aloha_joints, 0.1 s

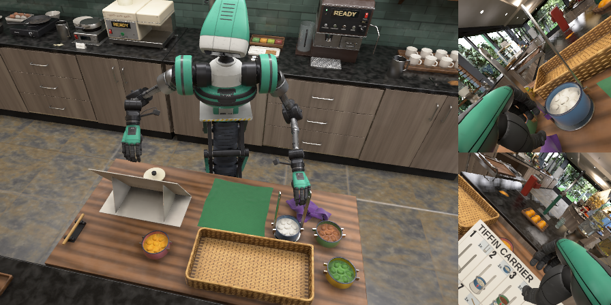R joints -21 53 39 130 58 -74 15, 399 -402 1134, 17 0 -99, 99 -1 17, 36, tips 15 21 125, 21 72 125, 4 73 125, -13 73 121, -27 75 110. L joints -7 31 -4 105 13 -36 19, 508 311 915, 39 2 -92, -92 1 -39, 28, tips 15 -25 124, 21 -69 125, 4 -68 125, -12 -69 122, -27 -71 110. Torso joints 386. Base. Camera 1457 -77 2103, -74 5 -67, 6 100 1
[-0.115, 0.545, -0.065, 1.836, 0.230, -0.620, 0.324, 0.29, 0.015, -0.025, 0.124, 0.021, -0.069, 0.125, 0.004, -0.068, 0.125, -0.012, -0.069, 0.122, -0.027, -0.071, 0.110, -0.364, 0.934, 0.682, 2.270, 1.005, -1.298, 0.255, 0.38, 0.015, 0.021, 0.125, 0.021, 0.072, 0.125, 0.004, 0.073, 0.125, -0.013, 0.073, 0.121, -0.027, 0.075, 0.110, 0.386, 0.000, 0.000, 0.000]

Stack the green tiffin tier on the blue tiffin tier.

[-0.016, 0.532, -0.049, 1.680, 0.226, -0.592, 0.328, 0.29, 0.015, -0.025, 0.124, 0.021, -0.069, 0.125, 0.004, -0.068, 0.125, -0.012, -0.069, 0.122, -0.027, -0.071, 0.110, -0.366, 0.931, 0.685, 2.272, 1.005, -1.300, 0.253, 0.38, 0.015, 0.021, 0.124, 0.021, 0.072, 0.125, 0.004, 0.073, 0.125, -0.013, 0.073, 0.121, -0.027, 0.075, 0.110, 0.386, 0.000, 0.000, 0.000]
